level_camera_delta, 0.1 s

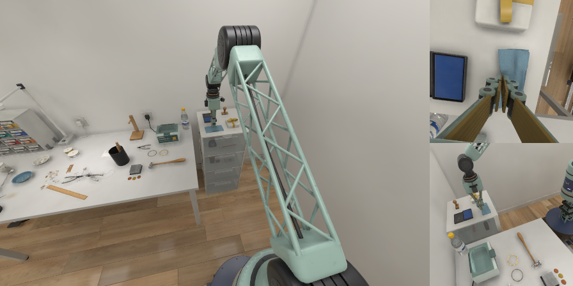R -12 665 953, 0 100 -1, 18 -1 -98, 1. Camera 829, 0 67 74, 100 0 0

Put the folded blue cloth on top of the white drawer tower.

R499506506501500500499
